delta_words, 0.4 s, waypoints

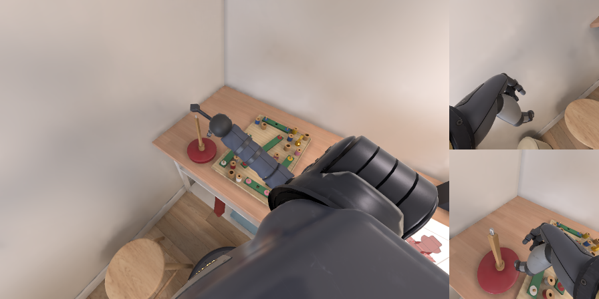R -54 563 514, -38 91 18, 43 0 90, 27, tips 15 18 124, 15 76 126, 6 43 74, -10 40 66, -21 39 60. L -498 526 -111, -16 97 20, 62 26 -74, 26, tips 15 -18 124, 15 -75 126, 7 -44 74, -10 -40 66, -22 -39 60. Base. Head -40 54. Camera 727, 0 81 59, 100 0 0

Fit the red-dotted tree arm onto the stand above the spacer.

R right 58 up 23 cw 26 close 1t500500500i500500500m500500500r500501499l500500500 L right 0t500500500i500500500m500500499r500500500l500500500 B500500500 E501500
